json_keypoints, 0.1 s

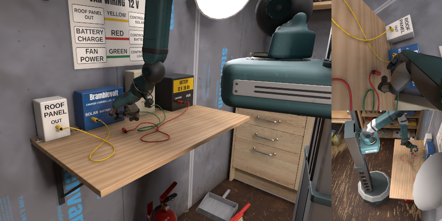R 545 -52 48, 16 -38 -91, 92 40 0, 14, tips 17 27 106, 17 67 107, 6 44 74. Base. Camera 32 614 322, 44 -85 -27, -89 -46 1
{"arm": {"points": [525.8, -7.0, 157.2, 529.9, -58.9, 47.7, 560.9, -45.5, 47.8], "thumb": [17.2, 26.7, 106.2], "index": [17.2, 67.4, 107.5], "middle": [6.5, 43.8, 74.0]}, "base": [0.0, 0.0, 0.000]}

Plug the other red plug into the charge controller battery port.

{"arm": {"points": [524.5, -5.7, 149.9, 532.6, -59.6, 41.6, 563.2, -45.4, 42.1], "thumb": [17.0, 26.5, 106.3], "index": [16.9, 67.5, 107.5], "middle": [6.5, 43.8, 74.5]}, "base": [0.1, 0.0, 0.000]}
